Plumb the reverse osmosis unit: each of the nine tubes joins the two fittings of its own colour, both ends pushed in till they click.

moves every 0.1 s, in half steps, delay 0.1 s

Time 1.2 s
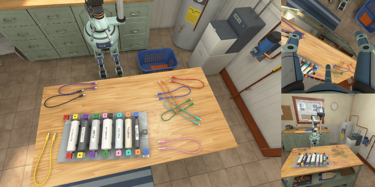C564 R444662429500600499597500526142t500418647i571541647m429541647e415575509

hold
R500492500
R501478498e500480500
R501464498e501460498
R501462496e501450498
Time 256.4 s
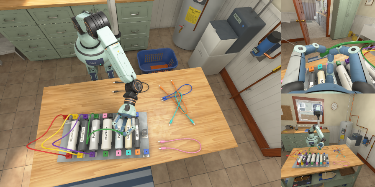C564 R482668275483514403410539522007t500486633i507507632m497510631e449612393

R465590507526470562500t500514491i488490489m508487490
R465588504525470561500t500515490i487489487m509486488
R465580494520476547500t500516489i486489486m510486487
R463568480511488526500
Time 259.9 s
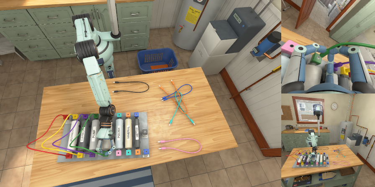C564 R455709253498526403402481497007t500486633i507507632m497510631e433635375

R498502499
R500504500
R500506500
R498508499
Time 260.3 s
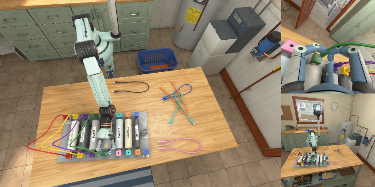C564 R455710253498526403402481497007t500486633i507507632m497510631e433636375

R497508498
R497508498
R498508499
R500508503
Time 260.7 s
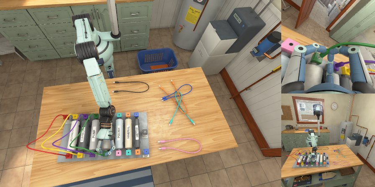C564 R454712253498526403402481497007t500486633i507507632m497510631e433637374

R501510506t500513492i489490489m508487490
R501514506t500515491i487489488m509486489
R502516504t500516490i485489486m510485487
hold
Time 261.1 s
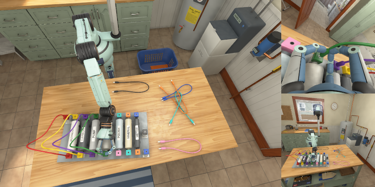C564 R455712253498525403402482498007t500486633i507507632m497510631e433638374

R500514503t500516489i485488485
hold
hold
R499506502513500500500t500522483i479485476m516482478
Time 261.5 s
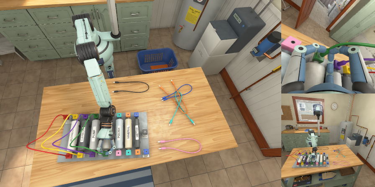C564 R455713253498525403402482498007t500486633i507507632m497510631e434638374

R499506502524500501500t500524481i476483472m519480474
R499506502530500500500t500525480i476483471m519480473
R498508503530502500500m519480473
R496508505530502500500t500525479i475483471
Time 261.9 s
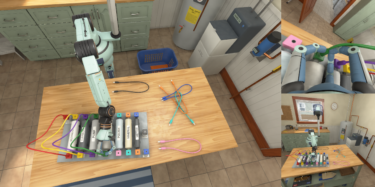C564 R455713253497540408402482495007t500486634i507507632m498510631e433635375

R499510504530500500500
R501516506520498500500
R501522506
R501530506
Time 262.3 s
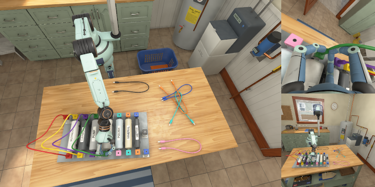C564 R455713253498553415402484493007t500486635i508506632m499510631e432633375

R500536507
R498542506
R498550506
R498554506
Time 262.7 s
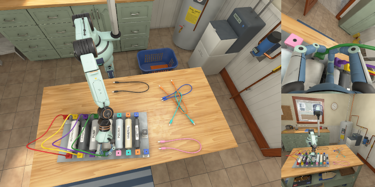C564 R455714253498552414402484493007t500486634i509507631m500510631e432633375

R498560506
hold
R498548503
R498542503
